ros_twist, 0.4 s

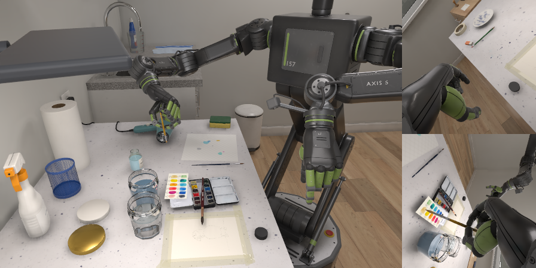R 576 -207 184, 59 37 -71, -57 82 -4, 0, tips 17 37 106, 20 52 108, 7 44 64, -11 42 57, -22 42 52. L 523 222 156, -1 0 -100, -84 -54 1, 38, tips 15 -11 124, 15 -83 126, 6 -44 74, -10 -40 66, -21 -39 59. Camera 1053 384 565, -65 -60 -47, -67 74 -2

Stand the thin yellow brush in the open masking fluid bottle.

right_twist: {linear: {x: 0.124, y: -0.187, z: 0.013}, angular: {x: 0.36, y: -0.44, z: -0.08}}
right_gripper: {position: 0.000}
right_thumb: {thumb_x: 0.000, thumb_y: 0.000, thumb_z: 0.000}
right_index: {index_x: 0.000, index_y: 0.000, index_z: 0.000}
right_middle: {middle_x: 0.000, middle_y: 0.000, middle_z: 0.000}
right_ring: {ring_x: 0.000, ring_y: 0.000, ring_z: 0.000}
right_little: {little_x: 0.000, little_y: 0.000, little_z: 0.000}
left_twist: {linear: {x: 0.000, y: 0.000, z: 0.000}, angular: {x: 0.00, y: 0.00, z: 0.00}}
left_gripper: {position: 0.038}
left_thumb: {thumb_x: 0.000, thumb_y: 0.000, thumb_z: 0.000}
left_index: {index_x: 0.000, index_y: 0.000, index_z: 0.000}
left_middle: {middle_x: 0.000, middle_y: 0.000, middle_z: 0.000}
left_ring: {ring_x: 0.000, ring_y: 0.000, ring_z: 0.000}
left_little: {little_x: 0.000, little_y: 0.000, little_z: 0.000}
